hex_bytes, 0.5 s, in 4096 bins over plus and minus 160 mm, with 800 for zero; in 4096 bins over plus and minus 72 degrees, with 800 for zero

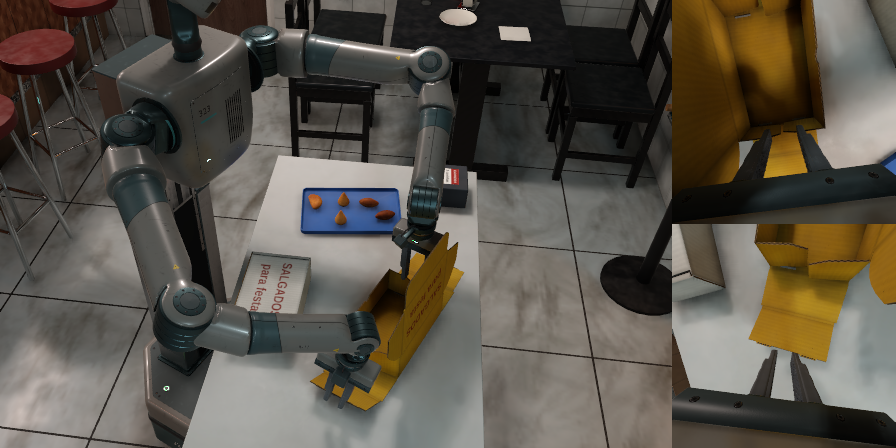R 5 1304 854, -18 98 8, 88 20 -44, 25. L 209 1287 1201, 0 100 1, -84 -1 54, 46. Base. Camera 1371, 0 67 74, 100 0 0

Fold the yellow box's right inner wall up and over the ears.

AE27C255E7028598A4AFD800800800800800800A2A800801801
